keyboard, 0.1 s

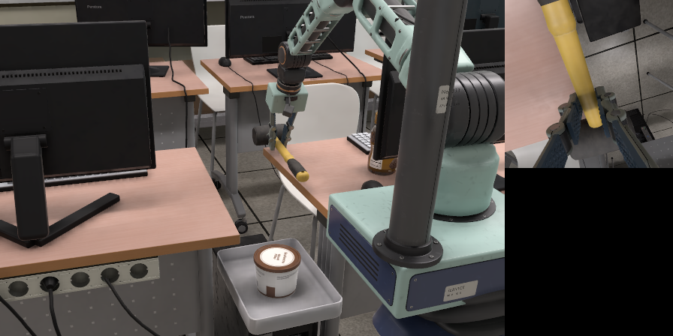R 77 554 1440, -11 95 31, -96 -2 -27, 22. Camera 1339, 0 40 91, 100 -1 0

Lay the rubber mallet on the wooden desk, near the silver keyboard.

> a20 s11 x21
